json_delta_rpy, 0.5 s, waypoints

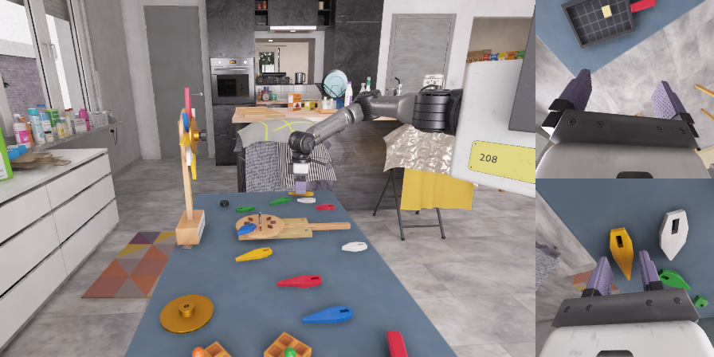R 199 -604 785, 0 0 -100, 64 77 0, 43. L 487 235 1048, 10 -30 -95, -93 -37 2, 94. Base. Camera 857 248 1159, -49 -82 -30, -85 52 -1

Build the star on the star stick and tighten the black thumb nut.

{"right": {"position": {"x": 0.0, "y": 0.0, "z": -12.0}, "rotation": {"roll": 0.0, "pitch": 0.0, "yaw": -0.1}, "grip": 0.03}, "left": {"position": {"x": 0.2, "y": 0.0, "z": 0.2}}, "base": {"forward": -0.1, "left": 0.1, "turn_left": 0.0}}
